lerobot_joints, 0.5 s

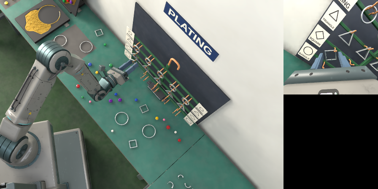R joints 40 57 -24 119 6 -82 -26, 367 -555 156, 50 -87 0, -61 -35 71, 50. Torso joints 502. Base. Camera -181 -359 1485, 28 -15 -95, -21 -97 9
{"j1.pos": 40.4, "j2.pos": 57.3, "j3.pos": -24.0, "j4.pos": 119.0, "j5.pos": 6.0, "j6.pos": -81.9, "j7.pos": -25.8, "grip.pos": 45, "t1.pos": 502.3, "forward.pos": 0.0, "left.pos": 0.0, "turn_left.pos": 0.0}

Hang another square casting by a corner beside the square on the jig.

{"j1.pos": 40.0, "j2.pos": 55.3, "j3.pos": -23.7, "j4.pos": 123.7, "j5.pos": 5.4, "j6.pos": -83.1, "j7.pos": -24.7, "grip.pos": 45, "t1.pos": 502.4, "forward.pos": -0.1, "left.pos": 0.0, "turn_left.pos": 0.0}
